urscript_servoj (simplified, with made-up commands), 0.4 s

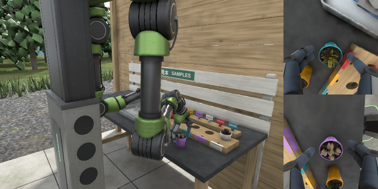R joints -32 -12 117 -24 -74 -142, 406 -66 855, 0 0 -100, -100 9 0, 83, tips 0 -50 145, 12 50 146, -12 50 147. L joints -8 -9 115 -19 -71 -151, 465 200 855, 0 0 -100, 94 34 0, 84, tips 0 51 145, 12 -50 146, -12 -50 146. Torso joints 654. Base. Camera -288 -658 1320, 58 78 -25, 80 -60 -1
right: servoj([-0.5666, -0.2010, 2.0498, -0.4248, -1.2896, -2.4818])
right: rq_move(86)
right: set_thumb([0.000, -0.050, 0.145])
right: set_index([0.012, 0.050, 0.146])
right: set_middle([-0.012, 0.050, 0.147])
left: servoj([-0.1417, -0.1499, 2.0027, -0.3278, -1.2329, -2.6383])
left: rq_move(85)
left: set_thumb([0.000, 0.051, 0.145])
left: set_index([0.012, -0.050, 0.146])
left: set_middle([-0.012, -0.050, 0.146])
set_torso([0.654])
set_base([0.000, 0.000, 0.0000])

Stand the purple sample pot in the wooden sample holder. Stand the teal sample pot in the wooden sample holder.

right: rq_move(120)
right: set_thumb([0.000, -0.041, 0.145])
right: set_index([0.012, 0.042, 0.146])
right: set_middle([-0.012, 0.042, 0.147])
left: rq_move(115)
left: set_thumb([0.000, 0.043, 0.145])
left: set_index([0.012, -0.042, 0.146])
left: set_middle([-0.012, -0.042, 0.146])
